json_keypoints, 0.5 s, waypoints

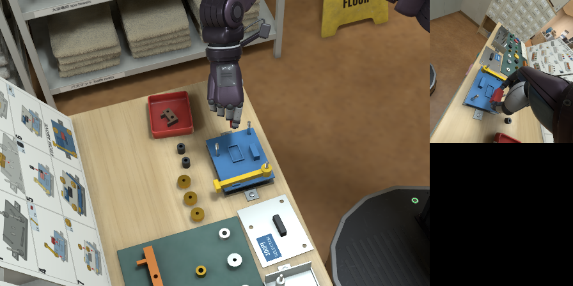R 497 -162 950, -1 -1 -100, 30 95 -1, 16, tips 12 19 104, 13 59 105, 5 37 53, -8 34 48, -18 34 43. Base. Camera 766 552 1923, -18 -56 -81, -94 34 -3
{"arm": {"points": [498.3, -161.1, 1069.8, 491.9, -179.2, 950.0, 502.6, -144.6, 949.6], "thumb": [12.4, 19.5, 104.4], "index": [12.5, 59.1, 104.9], "middle": [5.2, 37.5, 53.0], "ring": [-8.0, 34.4, 47.5], "little": [-18.0, 33.9, 43.3]}, "base": [0.0, 0.0, 0.000]}

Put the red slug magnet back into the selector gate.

{"arm": {"points": [509.5, -126.9, 1028.9, 508.9, -137.7, 909.0, 509.8, -116.8, 908.9], "thumb": [13.5, 31.3, 101.6], "index": [14.7, 48.0, 102.4], "middle": [5.2, 37.0, 53.6], "ring": [-8.5, 34.9, 47.0], "little": [-18.0, 34.8, 42.4]}, "base": [-0.2, 0.0, 0.000]}
